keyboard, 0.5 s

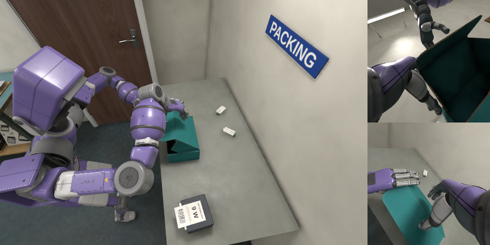R -74 610 510, -10 99 -6, 85 12 51, 72, tips 15 4 124, 21 90 126, 4 90 125, -13 91 122. L -64 684 623, 89 43 -13, -39 88 26, 96, tips 15 11 123, 21 -96 127, 4 -105 125, -13 -105 122. Base. Camera 848, -3 78 62, 100 4 0

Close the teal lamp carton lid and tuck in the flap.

R> a10 f24 w24 k2 j2 x1 L> d1 r20 w17 k1 e1 j10 index 0 -3 -1
